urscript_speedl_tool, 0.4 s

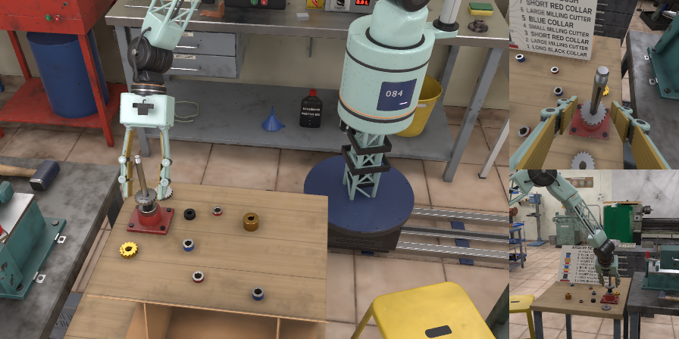R -283 872 874, -6 79 -62, -99 0 10, 74. Base. Camera 994, 0 68 74, 100 0 0

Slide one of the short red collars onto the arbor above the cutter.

speedl(in_tool([-0.039, -0.057, -0.080, -0.02, 0.00, 0.11]), a=5)
rq_move(148)
set_base([0.000, 0.000, 0.000])
